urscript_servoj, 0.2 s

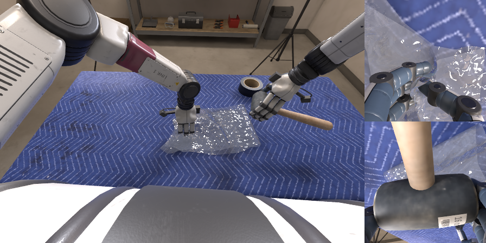R joints 131 9 -9 90 -139 40 -28, 599 -269 143, 13 37 -92, -95 30 -1, 103, tips 0 -60 146, 23 60 147, 0 61 147, -23 61 147. L joints 108 0 42 81 116 47 74, 540 18 33, -1 1 -100, 99 16 -1, 0, tips 0 -1 140, 23 -1 143, 0 -16 146, -23 -9 144. Torso joints 205. Camera 152 4 580, 61 4 -79, 6 -100 0
servoj([2.2887, 0.1613, -0.1566, 1.5660, -2.4296, 0.7021, -0.4880]) # right
rq_move(46) # right
set_thumb([0.000, -0.060, 0.146]) # right
set_index([0.023, 0.060, 0.147]) # right
set_middle([0.000, 0.061, 0.147]) # right
set_ring([-0.023, 0.061, 0.147]) # right
servoj([1.8779, 0.0045, 0.7292, 1.4184, 2.0271, 0.8181, 1.2990]) # left
rq_move(255) # left
set_thumb([0.000, -0.001, 0.140]) # left
set_index([0.023, -0.001, 0.143]) # left
set_middle([0.000, -0.016, 0.146]) # left
set_ring([-0.023, -0.009, 0.144]) # left
set_torso([0.205])

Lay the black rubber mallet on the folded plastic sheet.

servoj([2.2754, 0.1040, -0.0960, 1.5596, -2.4771, 0.7138, -0.4946]) # right
rq_move(76) # right
set_thumb([0.000, -0.042, 0.147]) # right
set_index([0.023, 0.049, 0.148]) # right
set_middle([0.000, 0.051, 0.148]) # right
set_ring([-0.023, 0.050, 0.148]) # right
servoj([1.8551, 0.0080, 0.7175, 1.4155, 2.0096, 0.7959, 1.2901]) # left
set_thumb([0.000, -0.008, 0.136]) # left
set_index([0.023, 0.000, 0.143]) # left
set_middle([0.000, -0.006, 0.143]) # left
set_ring([-0.023, -0.008, 0.144]) # left
